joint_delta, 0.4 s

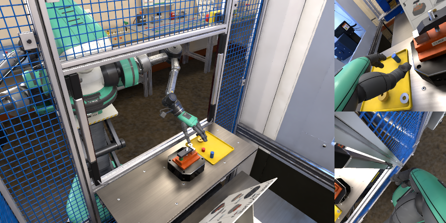R joints 107 58 -32 139 -58 108 -7, 281 -106 378, 18 79 -58, 35 -60 -72, 96, tips 15 -12 123, 21 106 124, 4 106 125, -13 107 122, -28 104 102. L joints 33 100 -45 138 25 -61 94, 444 365 58, 19 8 -98, -89 -41 -20, 47, tips 69 -64 105, 26 -128 112, 6 -122 124, -13 -68 116, -25 -48 92. Torso joints 191. Base. Camera 1100 -258 821, -67 48 -56, 57 82 2

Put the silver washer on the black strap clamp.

L500500500500500500500478t491463473i496495496m498479487r496430488l484427496 B500500500
